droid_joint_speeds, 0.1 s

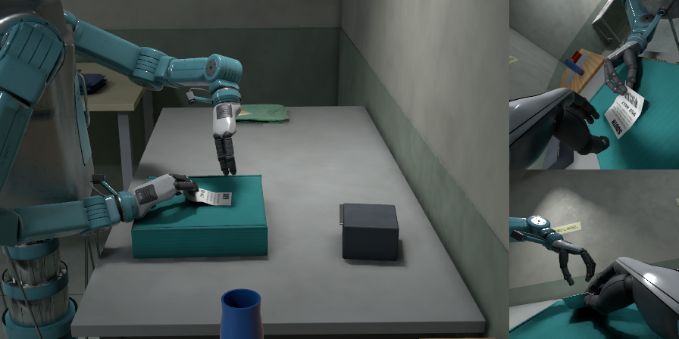R joints -27 23 -29 117 57 32 -5, 346 -117 100, 75 59 -31, 64 -51 57, 0, tips 16 41 123, 21 52 125, 4 55 125. L joints 65 9 -68 83 78 -66 -44, 444 -95 134, 12 -9 -99, 25 97 -6, 36, tips 15 -21 125, 21 -72 125, 4 -73 125. Torso joints 332. Base. Camera 121 -1550 681, 24 91 -35, 97 -26 -1

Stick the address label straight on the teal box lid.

[0.00, 0.00, 0.00, 0.00, 0.00, 0.00, 0.00, 1.00, 0.000, 0.000, 0.000, 0.000, 0.000, 0.000, 0.000, 0.000, 0.000, -0.02, -0.04, -0.03, 0.00, -0.05, 0.02, 0.04, 0.62, 0.000, 0.000, 0.000, 0.000, 0.000, 0.000, 0.000, 0.000, 0.000, 0.000, 0.000, 0.000, 0.00]
